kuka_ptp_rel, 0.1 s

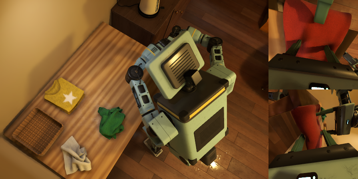R joints 101 53 -83 76 -22 84 -14, 504 -223 13, -33 92 -21, -6 20 98, 62. L joints 129 -11 -95 74 95 -85 13, 469 -140 23, 0 0 -100, -94 -33 0, 80. Torso joints 278. Base. Camera 39 593 1412, 24 -30 -92, -61 -78 10

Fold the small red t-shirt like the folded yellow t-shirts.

R: PTP_REL {A1 0.05, A2 0.01, A3 0.00, A4 0.07, A5 -0.01, A6 -0.05, A7 0.07}
